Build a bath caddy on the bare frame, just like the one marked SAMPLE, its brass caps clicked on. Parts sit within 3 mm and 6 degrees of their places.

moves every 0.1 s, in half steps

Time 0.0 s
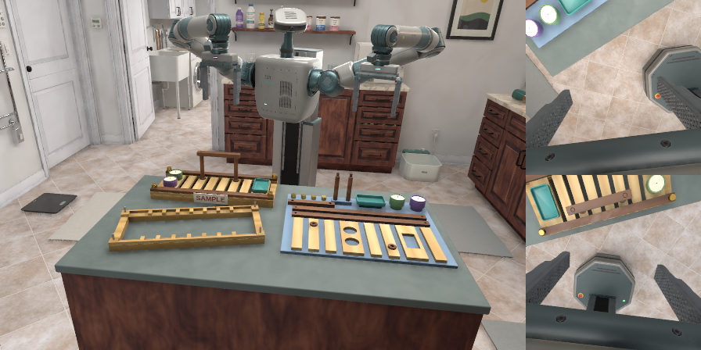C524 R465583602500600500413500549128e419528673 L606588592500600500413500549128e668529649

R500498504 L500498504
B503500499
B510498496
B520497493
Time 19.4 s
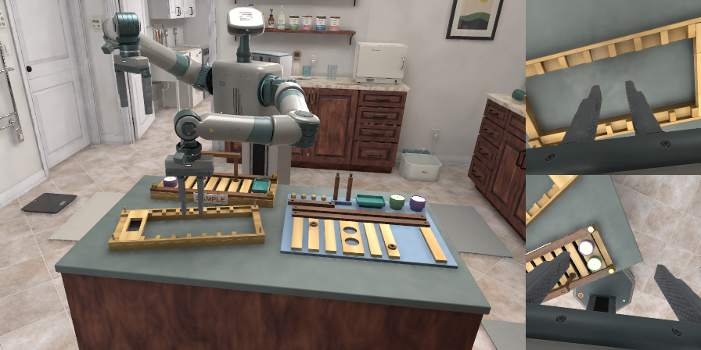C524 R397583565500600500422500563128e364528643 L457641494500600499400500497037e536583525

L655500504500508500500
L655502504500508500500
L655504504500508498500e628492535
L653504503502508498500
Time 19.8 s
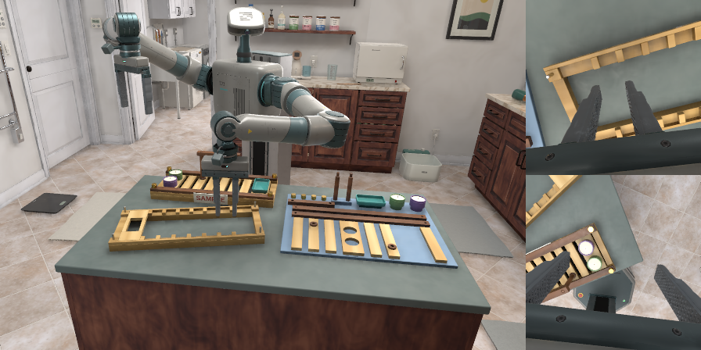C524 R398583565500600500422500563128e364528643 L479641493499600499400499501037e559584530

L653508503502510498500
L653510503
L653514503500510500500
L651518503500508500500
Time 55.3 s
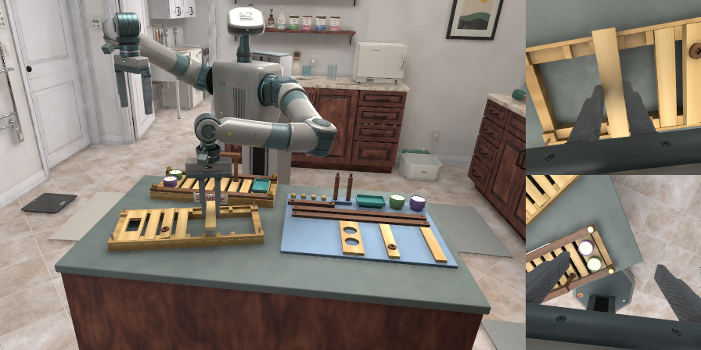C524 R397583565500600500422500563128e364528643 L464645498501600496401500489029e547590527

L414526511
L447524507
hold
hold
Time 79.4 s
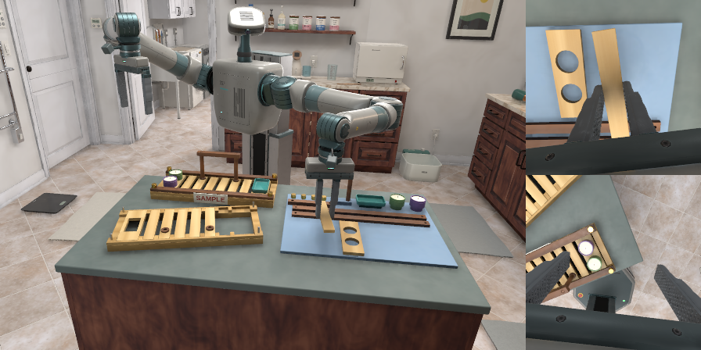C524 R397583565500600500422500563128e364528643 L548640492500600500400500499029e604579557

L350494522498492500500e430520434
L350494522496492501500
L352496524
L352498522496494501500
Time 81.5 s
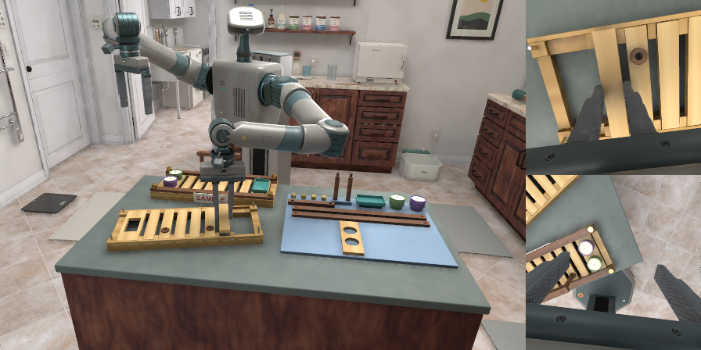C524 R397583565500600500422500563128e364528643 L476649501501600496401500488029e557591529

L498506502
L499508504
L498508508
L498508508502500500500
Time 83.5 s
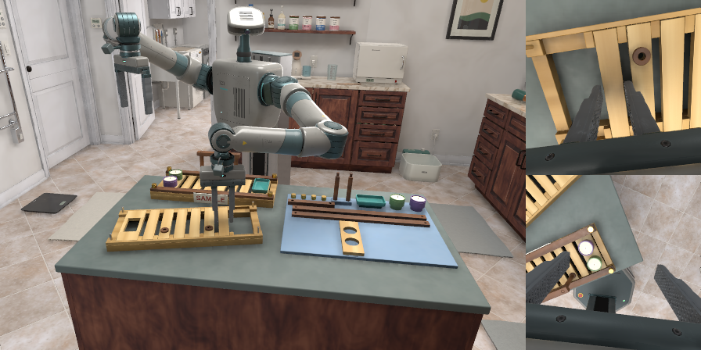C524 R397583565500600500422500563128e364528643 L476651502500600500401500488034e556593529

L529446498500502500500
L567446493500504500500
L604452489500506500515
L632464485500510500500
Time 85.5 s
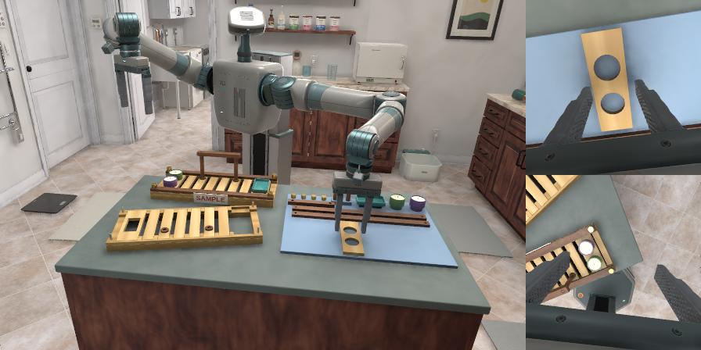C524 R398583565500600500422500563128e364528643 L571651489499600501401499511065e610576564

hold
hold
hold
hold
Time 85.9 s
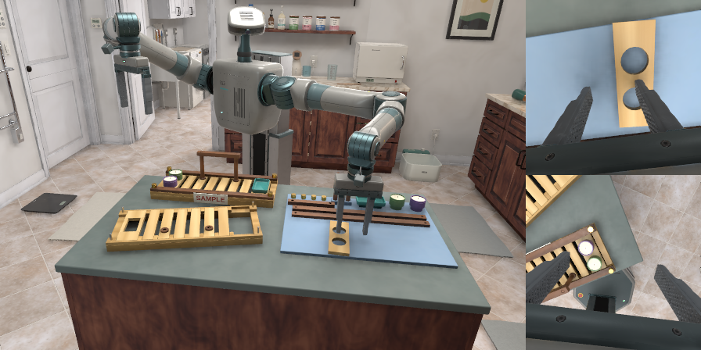C524 R397583565500600500422500563128e364528643 L572651489500600500401500511065e611575564

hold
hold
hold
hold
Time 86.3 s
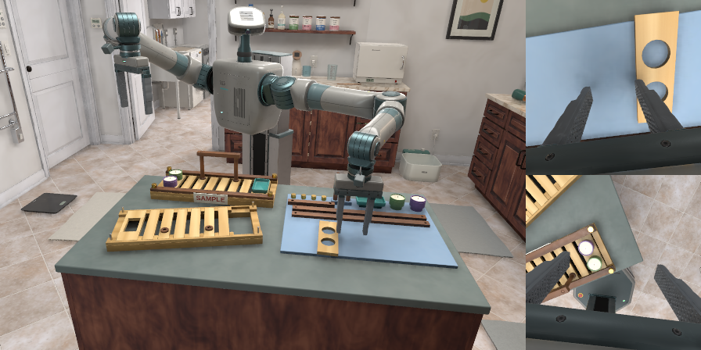C524 R397583565500600500422500563128e364528643 L572651489500600500401500511065e611575564

L489484502498502500500
L475472501498504500500
L451474500500508500500
L433486500500512500500
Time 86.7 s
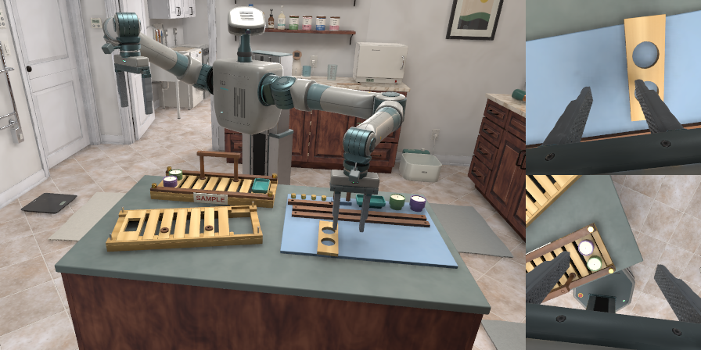C524 R398583566500600500422500563128e364528643 L567648488500600500401500514065e610576563

L436504501500512500500
L453518500
L473518503
L487510503500502500500
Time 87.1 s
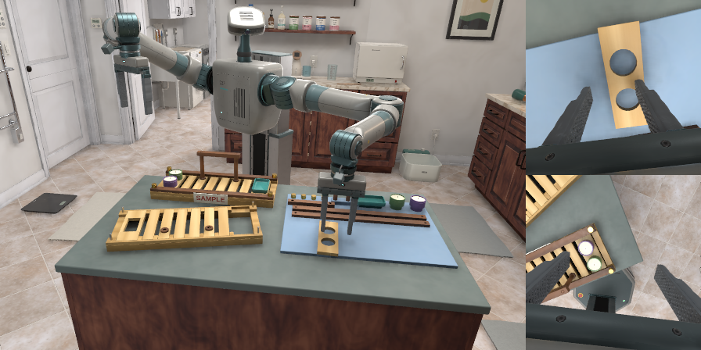C524 R397583565500600500422500563128e364528643 L560651488500600500402500518065e607578560

hold
hold
L500498502
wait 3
L502496502
hold
hold
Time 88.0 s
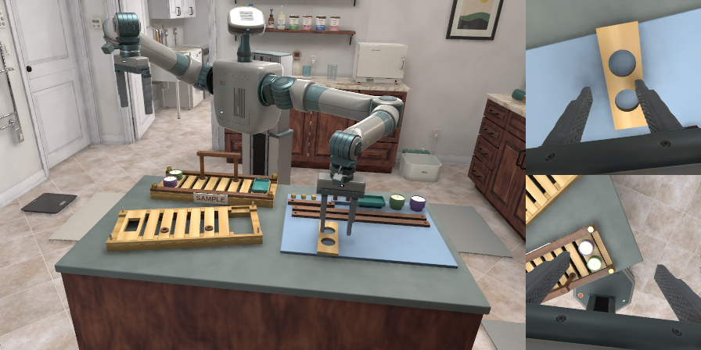C524 R397583565500600500422500563128e364528643 L560651488500600500402500519065e607578559

L489484504
L479476502500498500500
L471488502
L473506503500498500500
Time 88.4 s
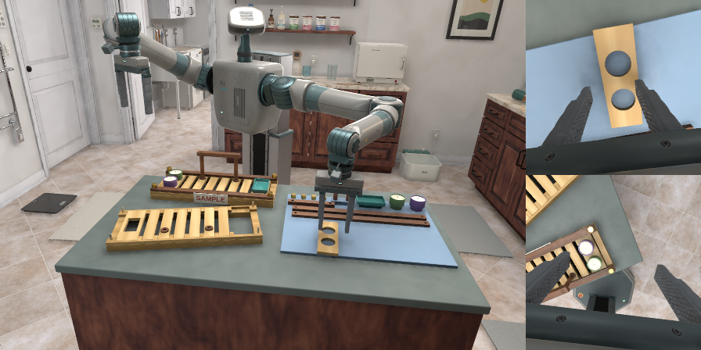C524 R398583565500600500422500563128e364528643 L558649488500600500402500518065e606579558

L479514502
hold
hold
hold
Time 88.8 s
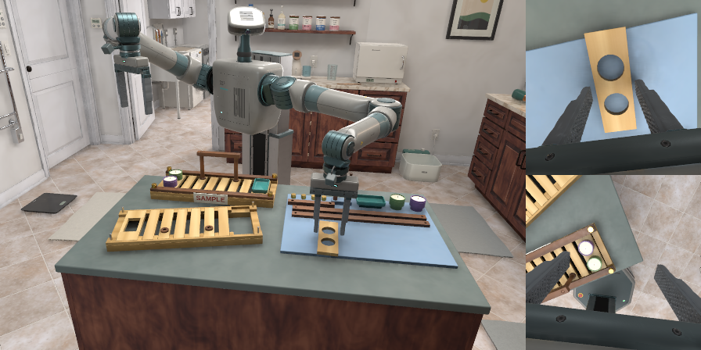C524 R397583565500600500422500563128e364528643 L555651488500600500402500517065e605579557

hold
L499508504
L499516504
L499524504
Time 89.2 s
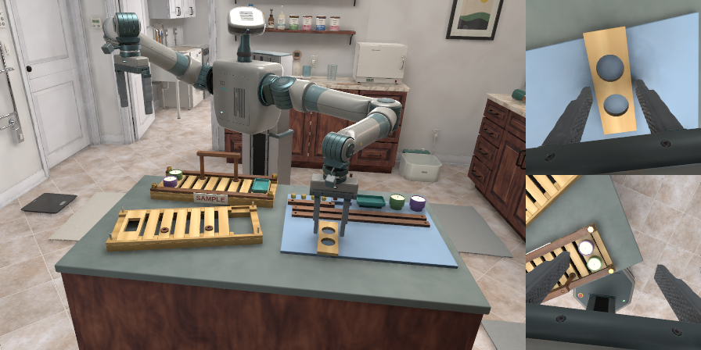C524 R397583565500600500422500563128e364528643 L555653488500600500402500517065e605580557

L499524504
L500518502
L502510502
L500504502
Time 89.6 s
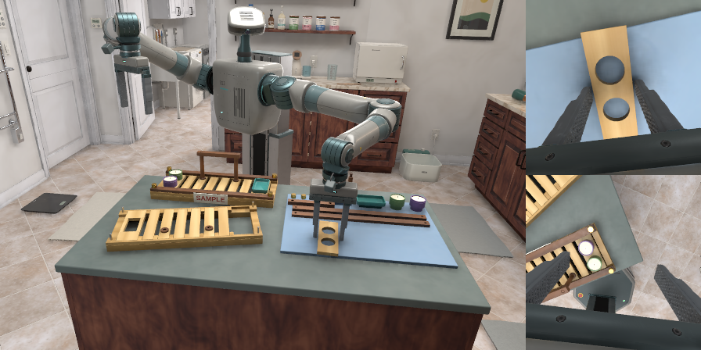C524 R397583565500600500422500563128e364528643 L555656488500600500402500518065e604580557

hold
hold
L500498502500500500481
hold
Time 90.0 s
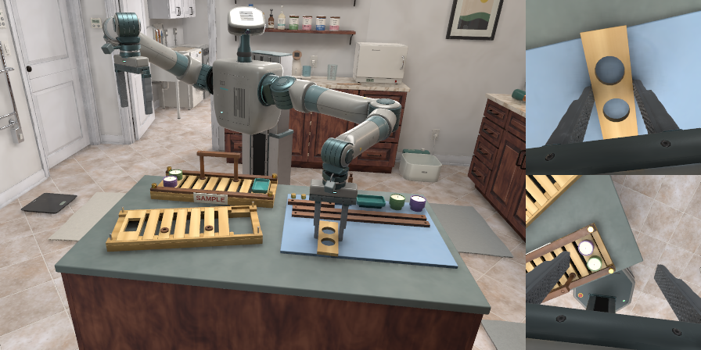C524 R397583565500600500422500563128e364528643 L555656488500600500402500517057e604580557

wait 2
L499494504
L497478504500498500500
L491460506
L465440511498494500500
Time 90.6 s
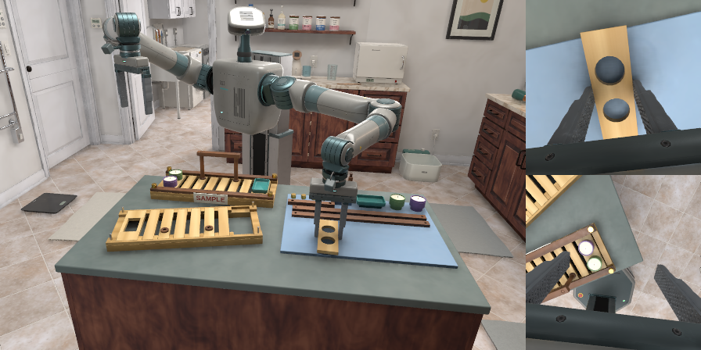C524 R397583565500600500422500563128e364528643 L554654488500600500401500517057e604580557

L437428518500490500500
L409430524498486500500
Re503502496 L390436528498484500500e456508458
L379448532498484500500e447508452
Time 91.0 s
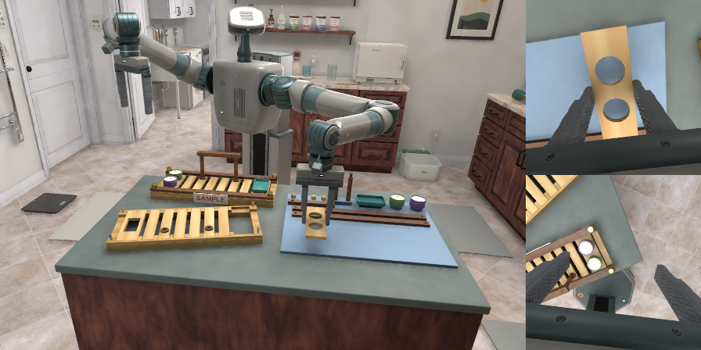C524 R397583566500600500422500563128e364528643 L545645490500600499401500512057e601581553

L370454534498484500500
L368464536498484502500
L366470535498482502500
L366478535498482502500
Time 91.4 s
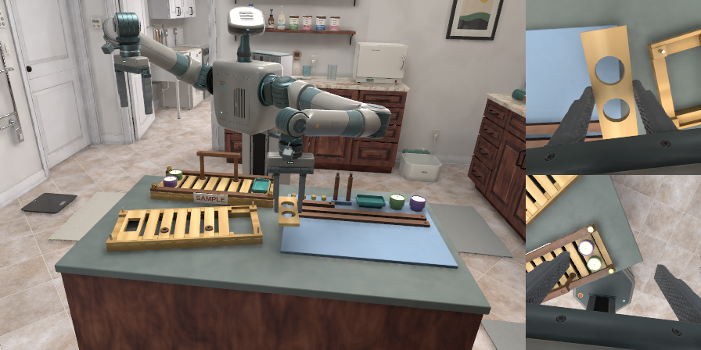C524 R397583565500600500422500563128e364528643 L522638496500600498400500501057e591582545

L364484535498482502500
L364496537496484499500e407516446
L370510536496484499500e404516449
L394534529498488500500
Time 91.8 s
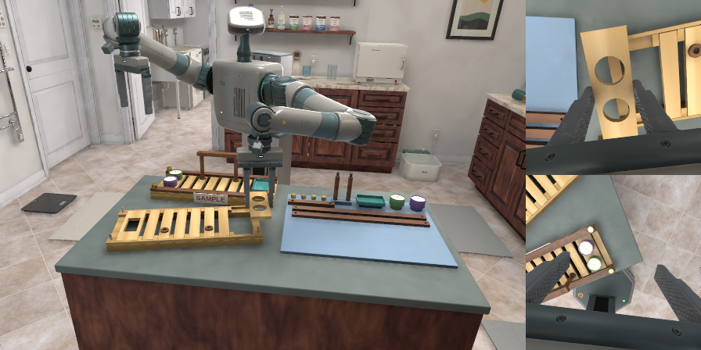C524 R397583565500600500422500563128e364527643 L500637501501600496400501491057e577585537

L424556521500492502500
L458564514500496502500
L482556508
L493536505
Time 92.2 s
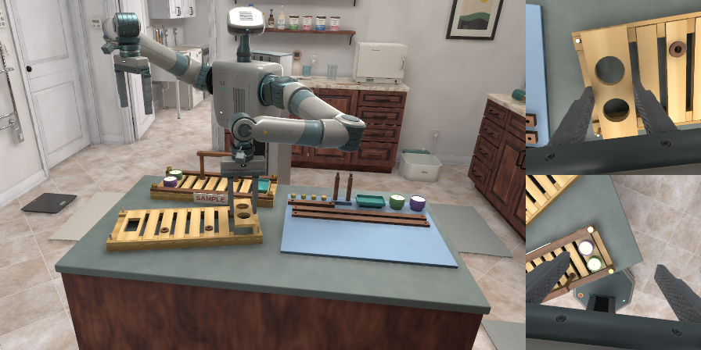C524 R397583565500600500422500563128e364528643 L491646503501600496401500488057e570589534

hold
hold
hold
hold
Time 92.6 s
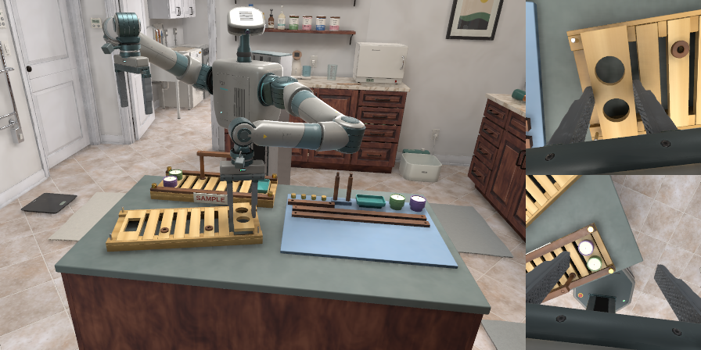C524 R397583565500600500422500563128e364528643 L490649503501600496401500488057e570590534

hold
L502498502
L500500502
L500504502
L498508502
L499510504
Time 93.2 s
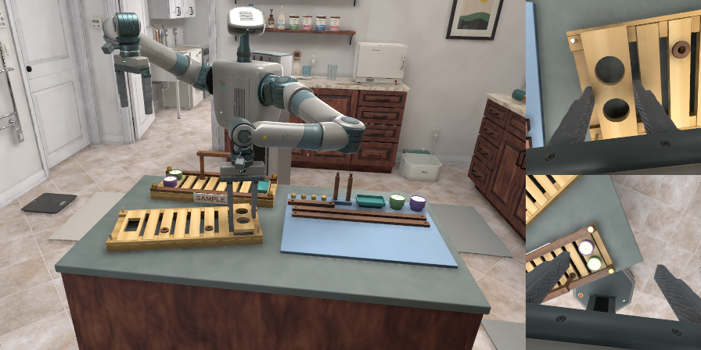C524 R397583565500600500422500563128e364528643 L490650503501600496401500488057e570590534

L498508508
L498508508502500500500
L499510506504500501500
L499510504506500501500
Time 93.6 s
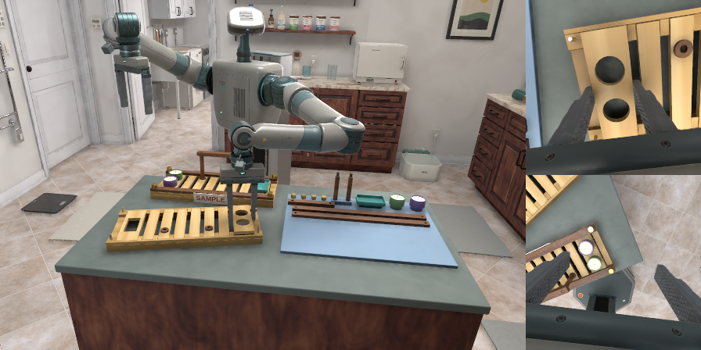C524 R397583565500600500422500563128e364528643 L490652504500600497401500488057e570591534

L500512502506500501500
L502510502
hold
hold
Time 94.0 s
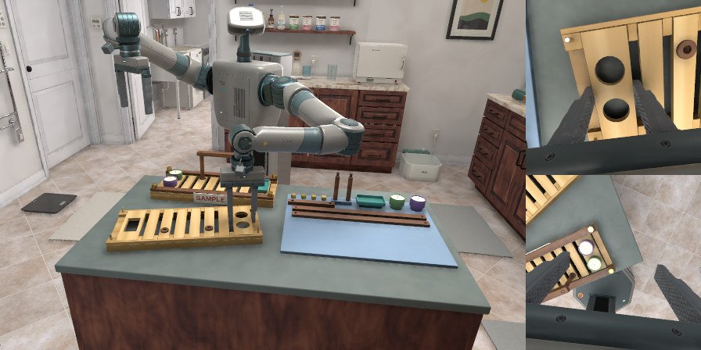C524 R397583565500600500422500563128e364528643 L490653504500600500401500488057e570592534

L500500502500500500500
hold
hold
L500500502500500500510
L500500502500500500505
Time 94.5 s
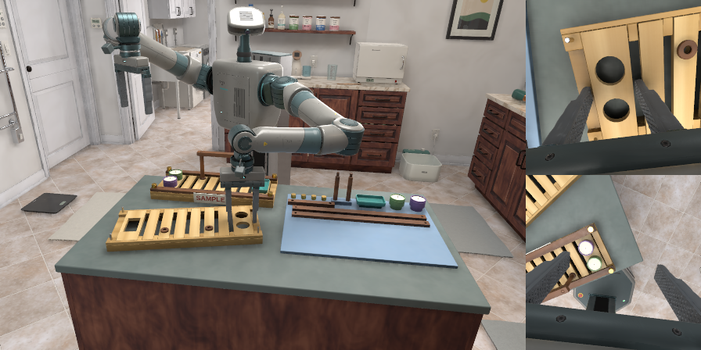C524 R398583565500600500422500563128e364528643 L490654504500600500401500488064e570592534

hold
hold
L499496504
L501488504
L501480504
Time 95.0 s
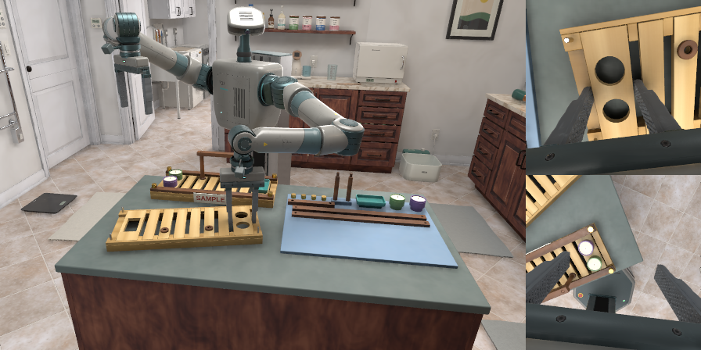C524 R397583565500600500422500563128e364528643 L490654504500600500401500488062e570592534

L504464503
L509452504500504500500
L533448507500514500500
L557452510500528500489
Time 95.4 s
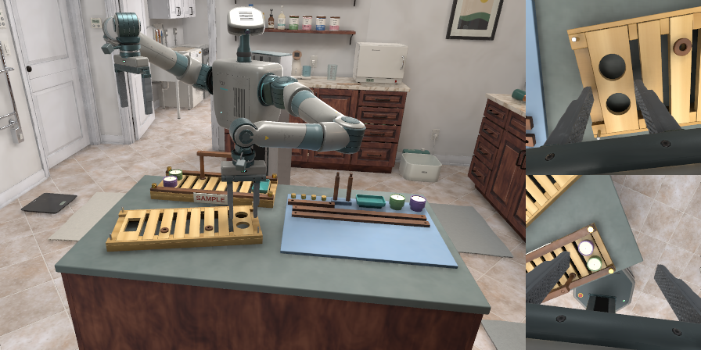C524 R397583565500600500422500563128e364528643 L492648504500600500400500490062e571590534

L577462512500540500500
L585472514500546500488
L587480514500548500500
L587486514500550500490
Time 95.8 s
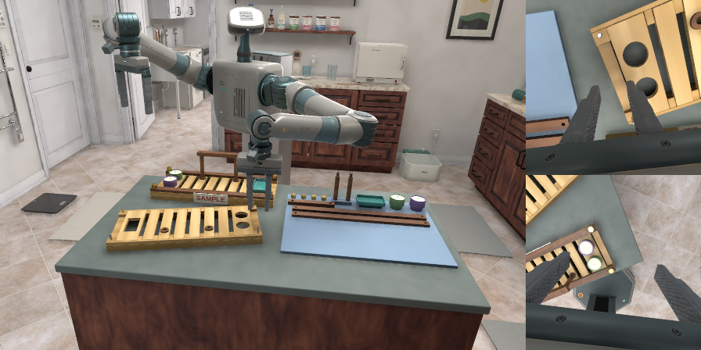C524 R398583565500600500422500563128e364528643 L504643506500600500401500513039e582586540

L587488514500550498500
L587490514500550498500
L589492514500550500500
L589494514500550500500
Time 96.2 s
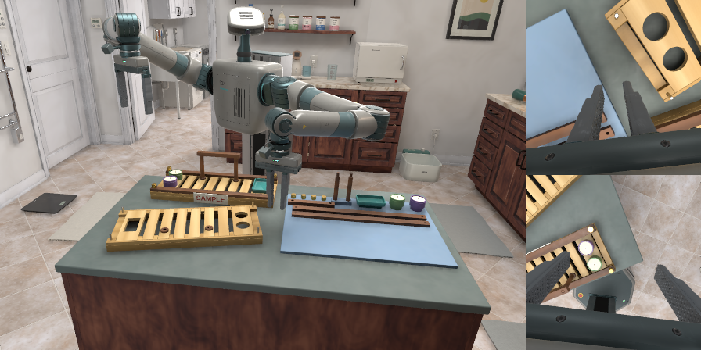C524 R397583565500600500422500563128e364528643 L518641507500600500408500540029e593583547

L589494514500550500500
L589496514500548500500
L587496514500548500500
L589498514500550498500
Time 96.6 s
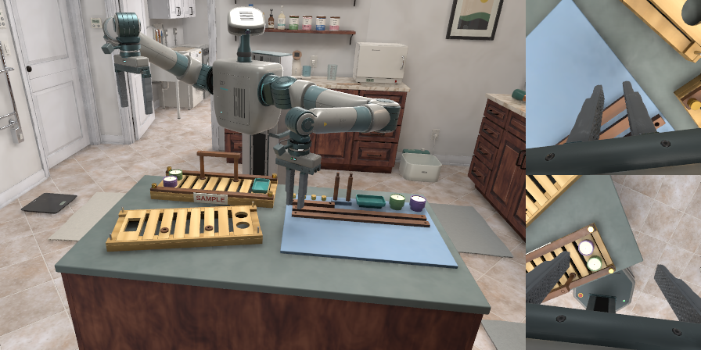C524 R398583565500600500422500563128e364528643 L531641509500600500420500560029e604579556

L587500514498550498500
L589500514500550500500
L589502514500550500500
L589502514500550500500e545480558
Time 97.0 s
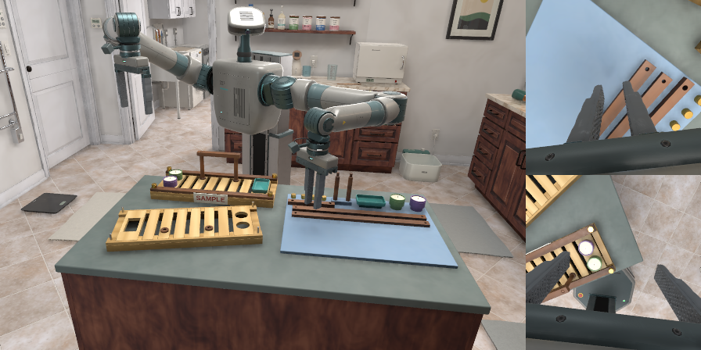C524 R397583565500600500422500563128e364528643 L547642511500600500443500582029e612575566

L589504514500550500500e541484558
L587504514498550500500
L587508514500548500500
L587510514500548500500
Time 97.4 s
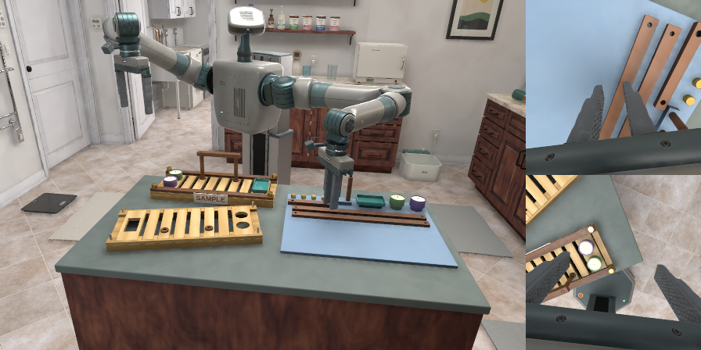C524 R397583565500600500422500563128e364528643 L560643513500600500467500595029e619571575

L587512514500548498500
L587514514498550500500
L585518514498550500500
L583524513498548500500
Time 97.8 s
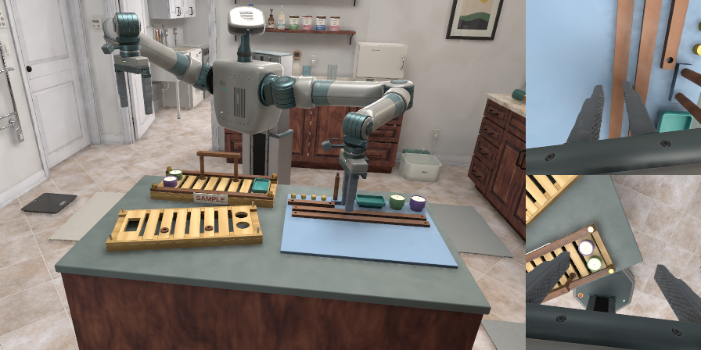C524 R397583565500600500422500563128e364528643 L574645514500600500494500600029e623568584

L567530512500536498500
L549532510500524498500
L529524506
hold
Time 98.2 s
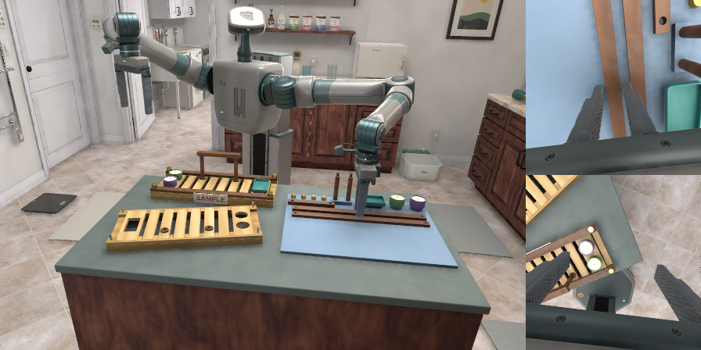C524 R397583565500600500422500563128e364528643 L584651516500600500511500599029e625567588

hold
hold
hold
L500508502
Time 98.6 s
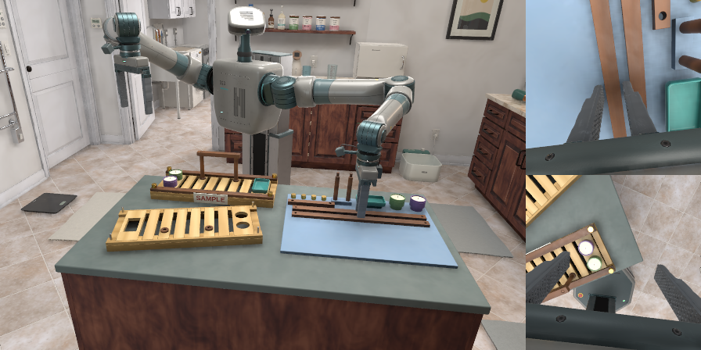C524 R397583565500600500422500563128e364528643 L584651516500600500511500599029e625567589

L498516502
L498524502
L498524502
L500518502
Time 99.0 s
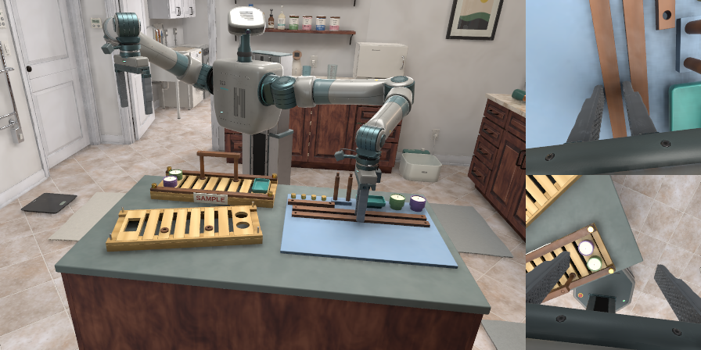C524 R397583565500600500422500563128e364528643 L584655516500600500511500599029e625567588

L500510502
L500504502
hold
hold
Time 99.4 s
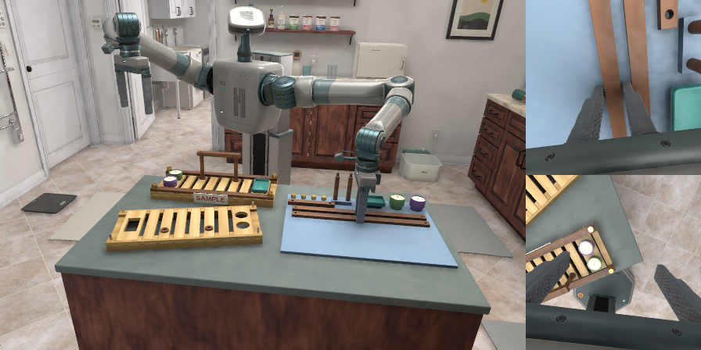C524 R397583565500600500422500563128e364528643 L584656516500600500511500599029e625567587

L502498502500502500471
hold
hold
hold
L500494502
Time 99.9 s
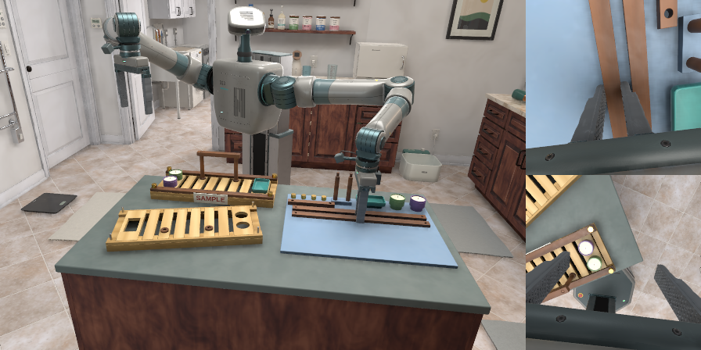C524 R397583565500600500422500563128e364528643 L584656516500600500512500599023e625567587

L494480501
L482464498e499508496
L451452492500496502500
L420446483
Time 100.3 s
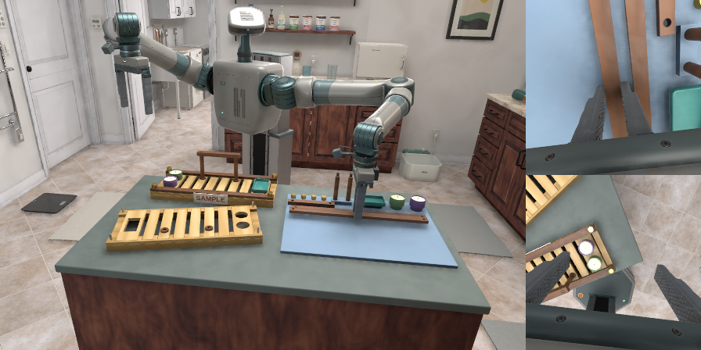C524 R398583566500600500422500563128e364528643 L580651515500600500511500599023e624568587

L391450475500494500500
L376456470500494500500
L368464468500492500500
L364470468500492500500
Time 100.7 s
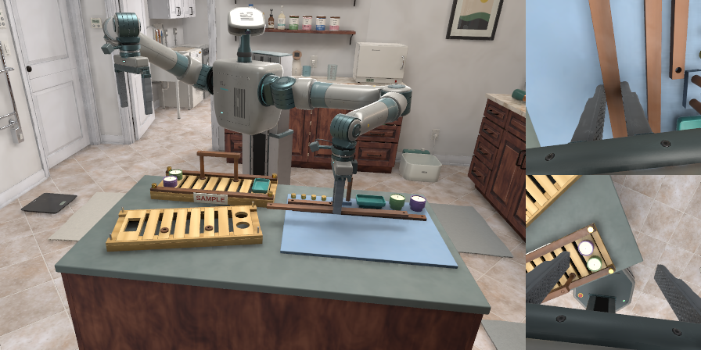C524 R397583565500600500422500563128e364528643 L561645510500600500507500600023e618571575

L362474467500492500500
L361476469500494500500
L361478469500494500500
L361480469498494500500
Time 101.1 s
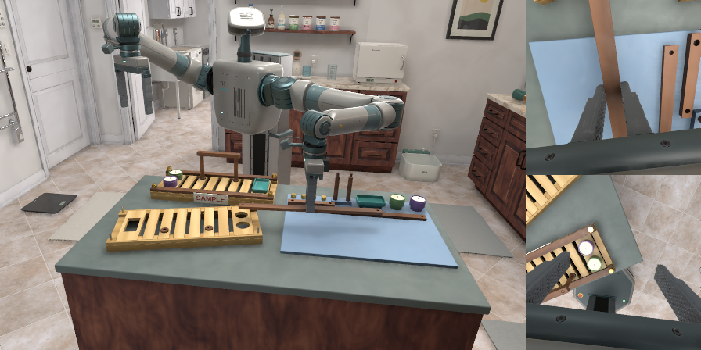C524 R397583565500600500422500563128e364528643 L539642504500600501503499600023e607578559

L362482467498492500500e399532405
L360484467498492500500e392526410
L360486467500492502500
L360488467500494502500
